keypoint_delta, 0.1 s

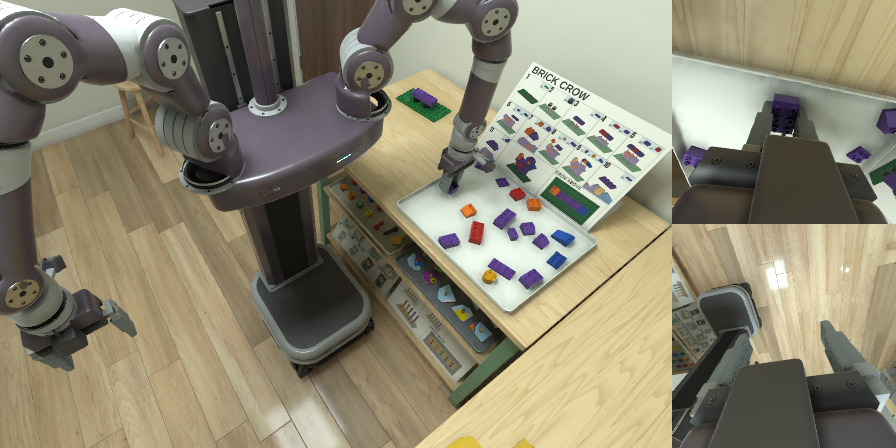R -418 630 220, 0 100 0, -83 0 -55, 94. L 325 832 768, 0 100 0, 82 0 58, 31. Base. Camera 866, -1 80 60, 100 2 0

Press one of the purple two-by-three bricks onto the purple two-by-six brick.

R500500500 L500476524492501494508501505 B500500500
